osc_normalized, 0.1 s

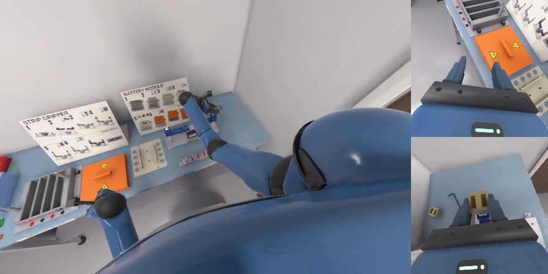R 638 -335 189, -1 -77 -64, -100 2 0, 40. L 365 352 180, 43 61 -67, 82 -57 0, 59. Base. Camera 95 -29 809, 51 -22 -83, -41 -91 0

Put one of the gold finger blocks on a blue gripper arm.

[0.001, 0.024, -0.010, 0.000, 0.000, 0.000, 1.00, 0.000, 0.000, 0.000, 0.000, 0.000, 0.000, -0.26, 0.000, 0.000, 0.000]
